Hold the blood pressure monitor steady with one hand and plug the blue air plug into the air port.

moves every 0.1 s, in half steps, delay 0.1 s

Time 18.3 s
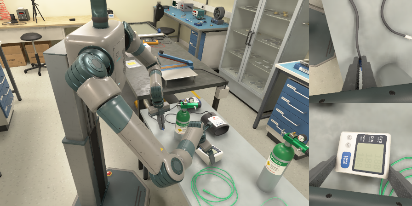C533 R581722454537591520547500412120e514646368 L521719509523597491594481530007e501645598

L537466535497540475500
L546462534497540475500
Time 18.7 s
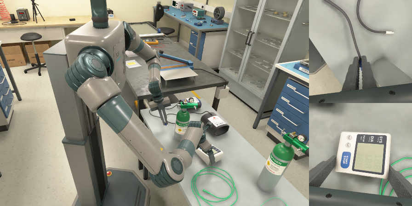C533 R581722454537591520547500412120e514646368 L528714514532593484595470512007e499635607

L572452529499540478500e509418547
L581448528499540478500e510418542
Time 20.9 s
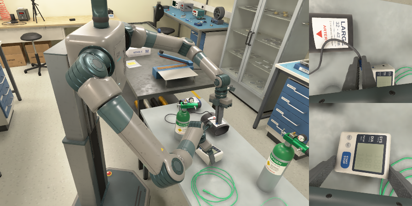C533 R581722454537590520547500412120e514646368 L604697490507599487553485417007e552605568

L498516484507504503500
hold
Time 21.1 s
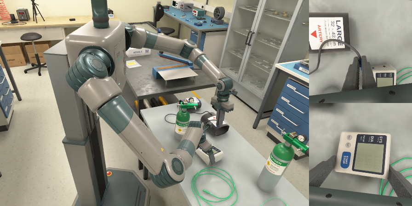C533 R581722454537590520547500412120e514646368 L604698489506599488553486416007e553606564

hold
hold
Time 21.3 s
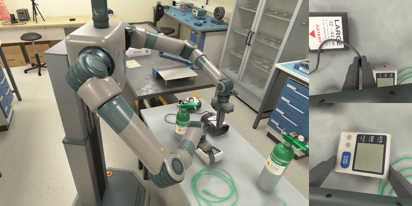C533 R581722454537590520548500412120e514646368 L604699489506599488552487416007e554606564

L500504493503500500500
L500514486505502504500
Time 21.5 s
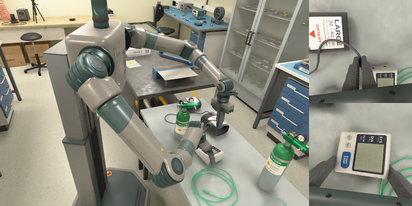C533 R581722454537591520547500412120e514646368 L604699489506599489552487416007e554606563

L502530472509504506500
L501544460513504508500
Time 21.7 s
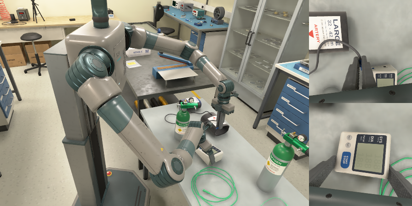C533 R581722454537590520547500412120e514646368 L605701487504599490552489415007e555607560

L501556450517506507500
L499562447520506508500
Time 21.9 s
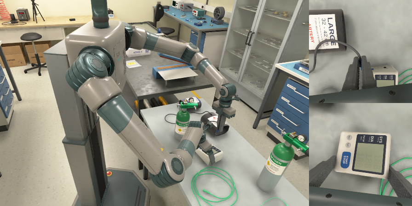C533 R581722454537590520547500412120e514646368 L605705483502600494551494414007e556610552

L498564450520506508500
L495562455519504509500
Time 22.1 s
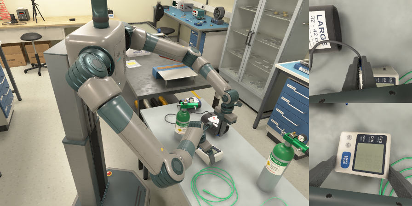C533 R581722454537590520547500412120e514646368 L605711479499600500549501413007e557613542

L491556463516504506500
L487548468512504504500
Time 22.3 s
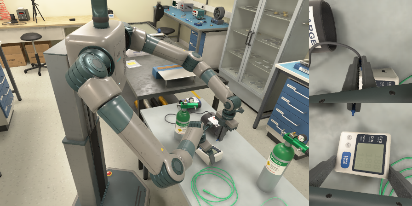C533 R581722454537590520548500412120e514646368 L605716476496600505548506413007e557616533

L484540474508502501500
L482530481e495514455
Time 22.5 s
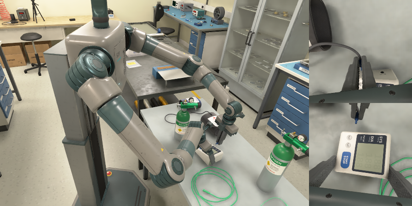C533 R581722454537590520548500412120e514646368 L604720473495600508547509412007e556618528

L485520489e498510470
L488512494
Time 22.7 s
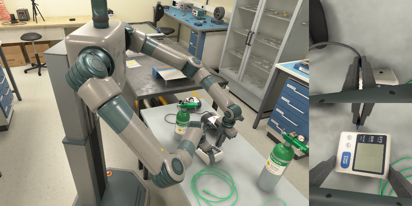C533 R581722454537590520548500412120e514646368 L603722472495599509547510413007e556619525

L492506496
hold
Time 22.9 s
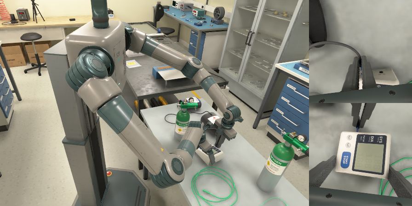C533 R581722454537591520548500412120e514646368 L602723472495599509547510412007e556619525

hold
hold
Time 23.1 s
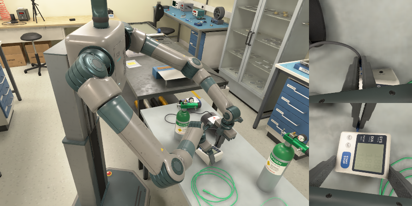C533 R581722454537591520548500412120e514646368 L602723471495600509547510412007e556619525

hold
hold
L497496502
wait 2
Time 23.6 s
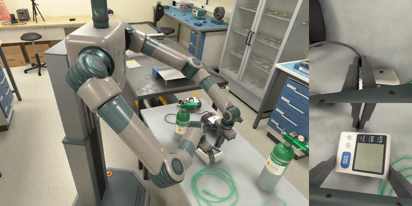C533 R581722454537591520548500412120e514646368 L602723472495600509547510412007e556619525

hold
L493496500501500502500
L489496495
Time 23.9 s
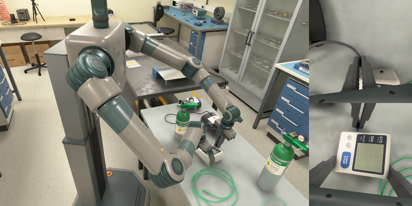C533 R581722454537590520548500412120e514646368 L602723472495600509547510412007e556619525

L487496495
L487498495
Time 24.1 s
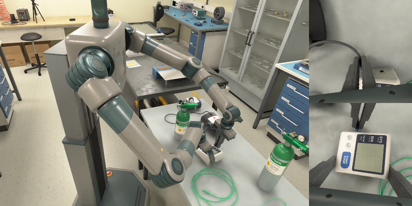C533 R581722454537590520548500412120e514646368 L601723471495599509547511412007e556619525

L488500496
L489502498
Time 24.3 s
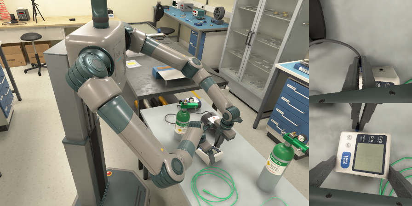C533 R581722454537591520548500412120e514646368 L600723471495599509547511413007e556619525

L489500495
L487498495
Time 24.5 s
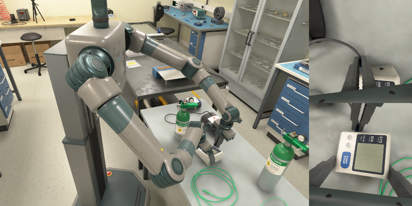C533 R581722454537591520548500412120e514646368 L600723471495599509547511413007e556619525

L481498491
L475498489
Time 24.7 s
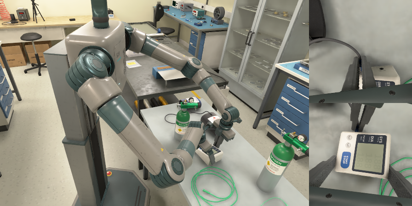C533 R580722454537591520548500412120e514646367 L600723471495599510547511413007e556619526

L470498485
L467498482
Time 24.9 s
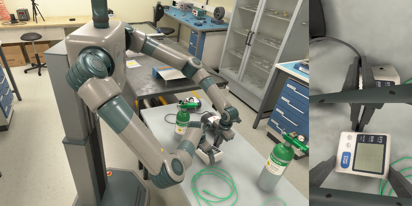C533 R580722454537591520548500412120e513646367 L599723470496599510548511413007e556619526

hold
hold
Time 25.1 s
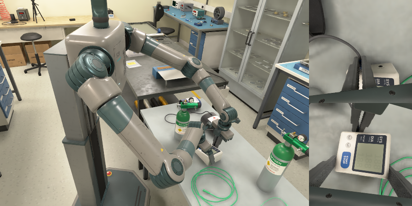C533 R580722454537591521549500413120e514646367 L597723469496599510548511413007e556619526

L493498497
L500498500
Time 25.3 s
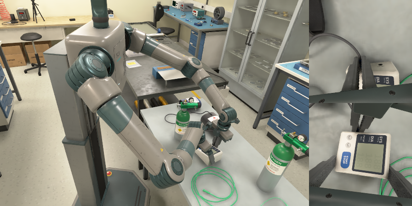C533 R580722454537591521549500413120e514646367 L597723469496599510547511413007e555619526

L505498504
L510498507
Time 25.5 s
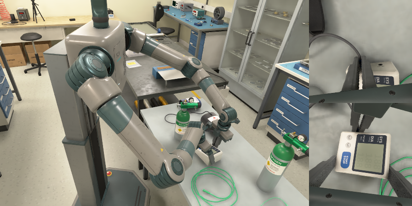C533 R580722454537591520548500412120e514646367 L597723469495599510547511413007e555619526

hold
hold
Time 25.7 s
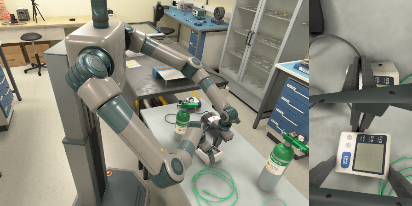C533 R581722454537591520548500412120e514646368 L598723469494599509547511412007e555619526

L503498505
R496498498
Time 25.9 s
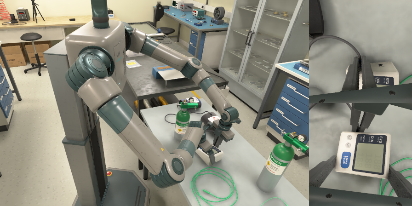C533 R581722454537591520547500412120e514646368 L598723469494599509547511412007e555619526

hold
hold
L498498504502500499521
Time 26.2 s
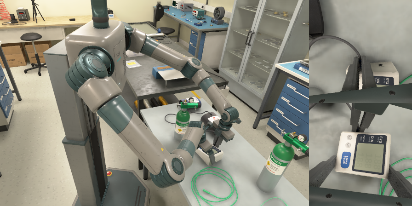C533 R581722454537591520547500412120e514646368 L598723469494599509547511412007e555620525

R496498498500500500515 L497498502
hold
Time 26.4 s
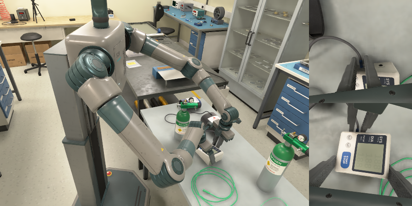C533 R581722454537591520547500412128e514646368 L598723470494599509547511413028e555620526

L494498499
hold
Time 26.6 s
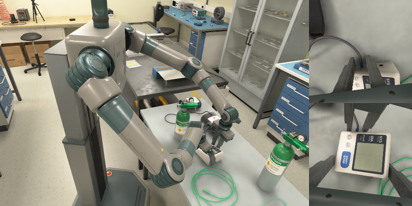C533 R581722454537591520547500412128e514646368 L598723469494599509547511412028e555620525

L496496501
R494490499 L498490501
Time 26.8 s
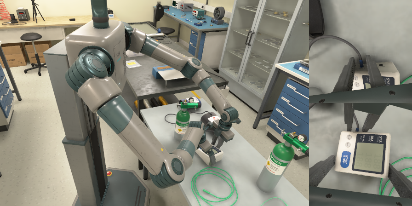C533 R581722454537591520547500412128e514646368 L598723469494599510547511412028e555620525

R490480497 L500482500
R483462493e496494483 L504464499
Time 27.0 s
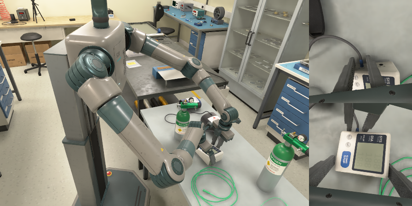C533 R580720454537591520547500412128e514646367 L598721469494599510547511412028e556619526

R475444489 L506446498
R467424484 L512422499
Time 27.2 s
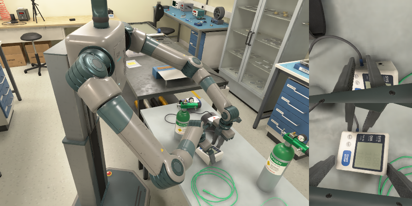C533 R579717453537591520547500412128e513645365 L598719469494599510547511412028e556617527

R460406482 L513406498
R455394478 L514398500e519442513
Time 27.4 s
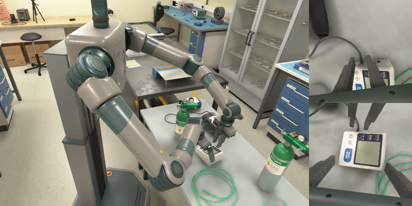C533 R576710451538590520547500412128e513643362 L600712469495599510547511412028e558613528

R453390479 L514398500e518440512
R460406482 L512414499
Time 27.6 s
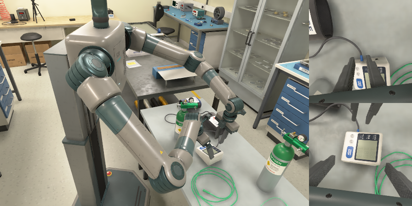C533 R572701449538590520547500412128e513640358 L601703469495599509547511412028e560608530

R470428485 L507436500
R481458491 L503462500
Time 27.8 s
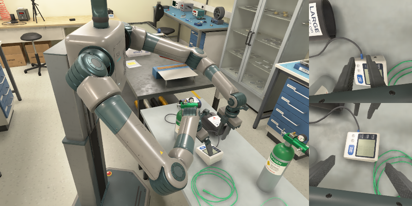C533 R569695448538590520547500412128e514637355 L602697469495599509547511412028e561605531

hold
hold
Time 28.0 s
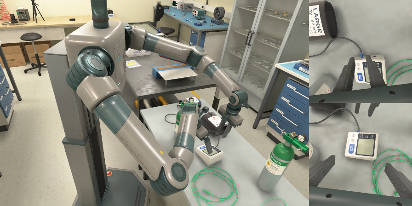C533 R569693447538590520547500412128e514636354 L602695469495599510547511412028e561604531

hold
hold
hold
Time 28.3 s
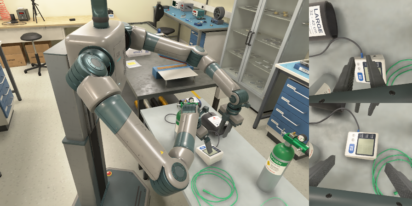C533 R568692447537591520547500412128e514636354 L602695469494599510547511412028e561604531

hold
R498498504
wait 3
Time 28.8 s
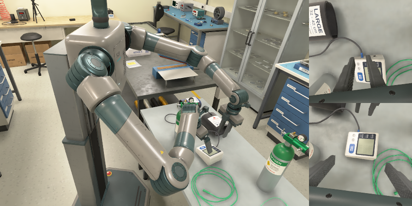C533 R569692448537591520547500412128e514636355 L602695469494599510547511412028e561604531

hold
hold
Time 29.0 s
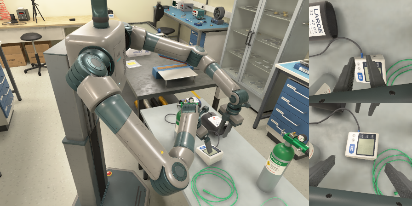C533 R569692448537591520547500412128e514636355 L602695469494599510547511412028e561604531

hold
hold
